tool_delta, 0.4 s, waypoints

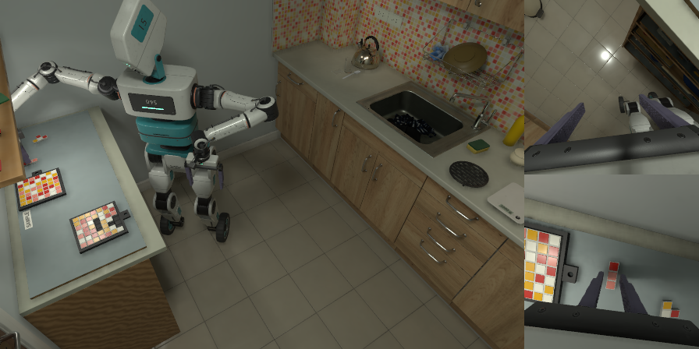R -1176 1203 1279, 0 100 0, -60 0 80, 38. L -241 1150 1059, 0 100 0, -99 0 15, 128. Base. Camera 1256, 1 72 70, 100 -1 0

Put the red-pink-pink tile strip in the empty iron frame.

R497501521500500501500 B500500500
